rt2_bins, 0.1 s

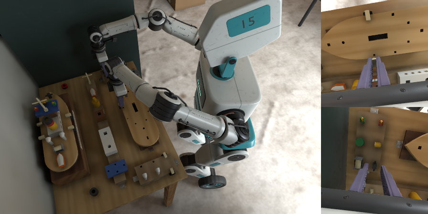R 620 -248 84, 0 0 -100, -35 94 0, 35. L 518 -15 110, 5 2 -100, -35 94 0, 11. Base. Camera 346 599 1011, -2 -54 -84, -100 4 0

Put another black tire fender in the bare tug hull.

0 128 128 128 128 128 128 184 128 128 125 128 128 128 255 128 128 128
